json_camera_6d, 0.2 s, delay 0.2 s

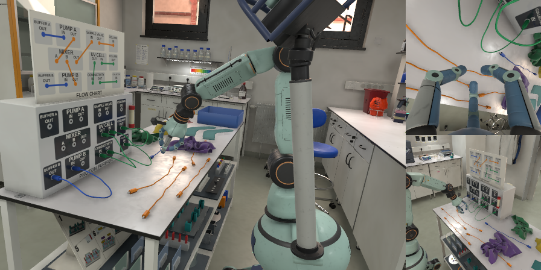R -149 49 1068, -43 73 53, 23 -48 84, 32, tips 0 -24 147, 21 12 146, -20 12 146. Base. Camera 455, 8 -96 -25
{"arm": {"position": [-0.149, 0.049, 1.068], "rotation": [-0.873, -0.487, -0.039, 0.232, -0.483, 0.844], "gripper": 0.032, "thumb": [0.000, -0.024, 0.147], "index": [0.021, 0.012, 0.146], "middle": [-0.020, 0.012, 0.146]}, "base": [0.000, 0.000, 0.000]}

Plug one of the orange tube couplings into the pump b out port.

{"arm": {"position": [-0.092, 0.081, 1.129], "rotation": [-0.946, -0.263, 0.191, 0.324, -0.723, 0.610], "gripper": 0.032, "thumb": [0.000, -0.024, 0.147], "index": [0.021, 0.013, 0.146], "middle": [-0.021, 0.012, 0.147]}, "base": [0.000, 0.000, 0.000]}
